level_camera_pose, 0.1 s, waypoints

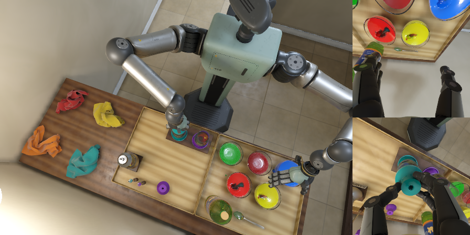R 7 1006 230, 9 100 3, 98 -10 18, 37, tips 0 -29 143, 23 13 148, 0 26 147, -23 14 146. L 508 949 -73, -16 87 -47, 95 0 -33, 126, tips 0 75 145, 23 -74 147, 0 -74 146, -23 -74 147. Base. Camera 1232, -1 96 27, 100 1 0
R502751307509600503598490518037t500500500i500500500m500500500r500500500 L627737232484587453595500467126t500500500i500500500m500500500r500500500 B500500500

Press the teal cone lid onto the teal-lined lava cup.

R502751307509600503598491518040t500499500i500501500m500502500r500501500 L627737232484587453595500467125t500499500
